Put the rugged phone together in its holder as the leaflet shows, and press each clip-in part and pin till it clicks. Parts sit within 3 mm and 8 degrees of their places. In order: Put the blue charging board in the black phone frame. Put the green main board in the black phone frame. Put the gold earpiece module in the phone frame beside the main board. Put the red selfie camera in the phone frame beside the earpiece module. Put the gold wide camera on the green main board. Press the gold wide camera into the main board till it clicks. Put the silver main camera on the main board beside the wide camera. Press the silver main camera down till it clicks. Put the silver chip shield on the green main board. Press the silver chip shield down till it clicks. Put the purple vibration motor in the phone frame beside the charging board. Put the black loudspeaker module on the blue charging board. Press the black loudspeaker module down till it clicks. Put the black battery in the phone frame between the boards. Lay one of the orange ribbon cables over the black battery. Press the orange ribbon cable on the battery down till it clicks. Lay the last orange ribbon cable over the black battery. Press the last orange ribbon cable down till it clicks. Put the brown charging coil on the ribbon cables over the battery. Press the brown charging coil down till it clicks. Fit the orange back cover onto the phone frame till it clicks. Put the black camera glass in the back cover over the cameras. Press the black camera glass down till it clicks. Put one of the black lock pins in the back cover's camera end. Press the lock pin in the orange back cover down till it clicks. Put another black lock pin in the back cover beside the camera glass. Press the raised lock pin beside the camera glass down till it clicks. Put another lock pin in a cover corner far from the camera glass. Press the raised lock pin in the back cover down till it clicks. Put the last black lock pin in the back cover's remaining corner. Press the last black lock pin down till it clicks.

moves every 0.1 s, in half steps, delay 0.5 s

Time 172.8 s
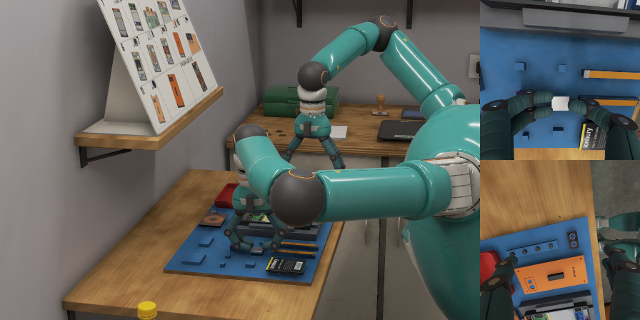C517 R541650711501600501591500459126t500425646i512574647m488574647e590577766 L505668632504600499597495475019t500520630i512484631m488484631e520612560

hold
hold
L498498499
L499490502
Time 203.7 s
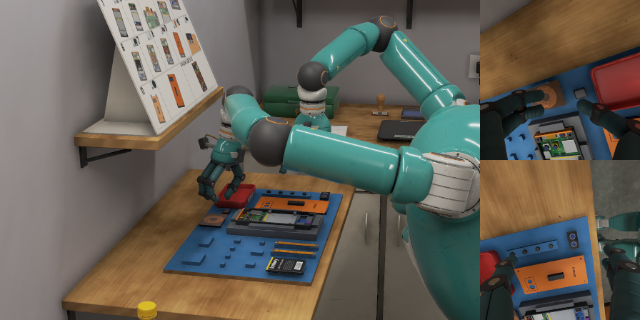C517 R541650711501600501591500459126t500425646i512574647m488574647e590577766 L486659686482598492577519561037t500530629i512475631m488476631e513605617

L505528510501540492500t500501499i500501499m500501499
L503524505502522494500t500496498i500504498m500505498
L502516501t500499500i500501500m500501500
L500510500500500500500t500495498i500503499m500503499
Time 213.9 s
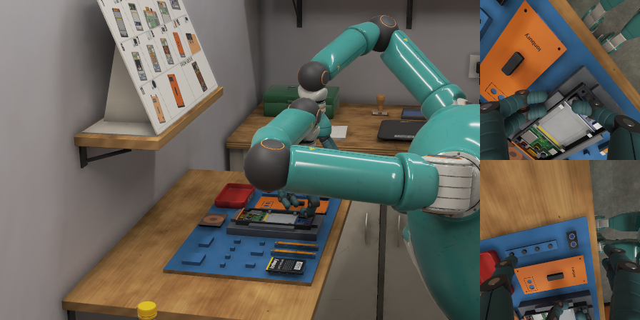C517 R541651711501600501591500459126t500425646i512574647m488574647e589577766 L529663674495600508549509413033t500525629i512475631m488475631e510609597

L495484469504420493500t500491495e507480464
L496486467503414490500t500490495e509478465
L494490467503412490500e510482463
L494492467502412492500e509484465
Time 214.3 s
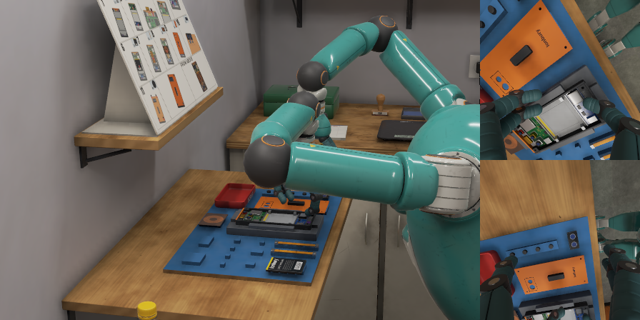C517 R541650711501600501591500459126t500425646i512574647m488574647e590577766 L529658671494599508572510432064t500547638i512466633m488466634e511607595

L494492465502412492500e511488466
L494494465502412492500e511488464
L494496467502412492500e513486464
L496496467502412492500e515484467
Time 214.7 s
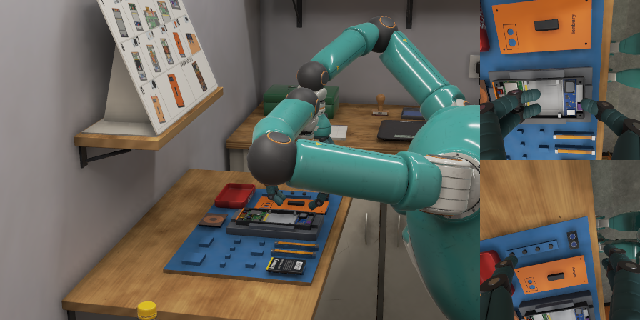C517 R541650711501600501591500459126t500425646i512574647m488574647e590577766 L527655663495600508599506489053t500536633i512465634m488466634e512603587

L496498467502412492500e515488467
L494496467502412492500
L494500465502412492500
L494498465502412494500
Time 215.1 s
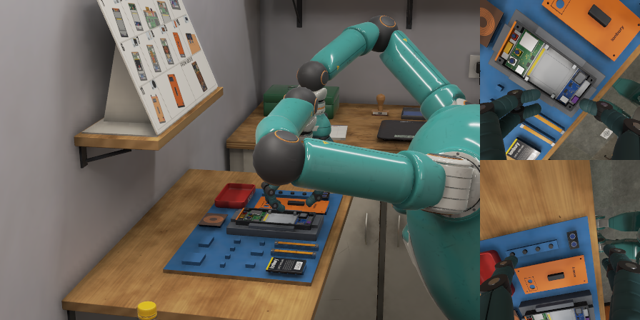C517 R541651711501600501591500459126t500425646i512574647m488574647e590577766 L526654656496600507585500552053t500536633i512465634m488466634e515600579

L494498467502412494500
L496500467502412492500e521488467
L494502467502412492500e523486467
L494500465500412494500
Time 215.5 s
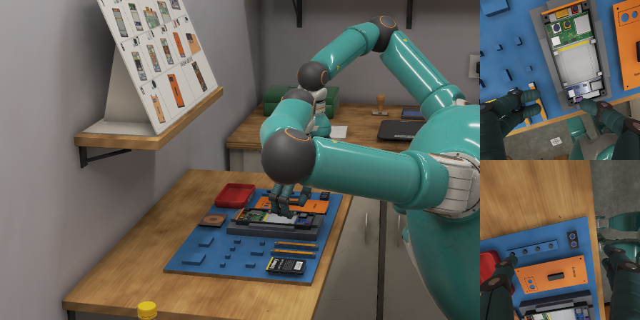C517 R541650711501600501591500459126t500425646i512574647m488574647e590577766 L525653649497600506543496590053t500536633i512465634m488466634e518598571

L494500465500412494500
L494502467500410494500
L494504467502410494500
L496504467501412496500e524492470
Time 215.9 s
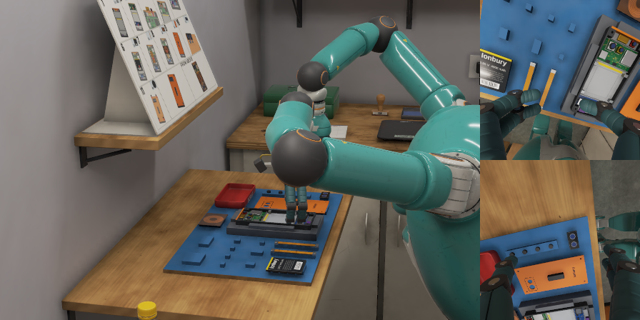C517 R541651711501600501591500459126t500425646i512574647m488574647e590578766 L524653642497600506478494597053t500536633i512465634m488466634e523595563

L494504465499412496500
L494504467499412496500
L494506465500412494500
L494506467499412496500
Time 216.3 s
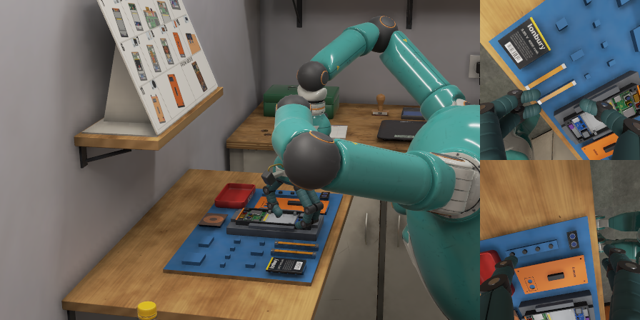C517 R541650711501600501591500459126t500425646i512574647m488574647e590577766 L523654634498600505422496562053t500536633i512465634m488466634e527595557

L494508467499412496500
L494508467499412496500e525498474
L494510465499412496500e527498475
L496512467499412497500e525500474
